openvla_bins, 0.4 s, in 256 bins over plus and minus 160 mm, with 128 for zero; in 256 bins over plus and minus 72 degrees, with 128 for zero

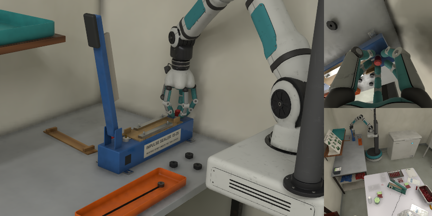R 53 12 1794, -5 94 33, 86 21 -47, 34, tips 0 -25 147, 24 -8 147, 15 20 146, -15 20 147, -23 -8 147. Base. Camera 1498, 5 -94 -33

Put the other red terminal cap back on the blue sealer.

116 105 117 128 123 127 55 128 128 128 128 128 128 128 128 128 128 128 128 128 128 128 128 128 128
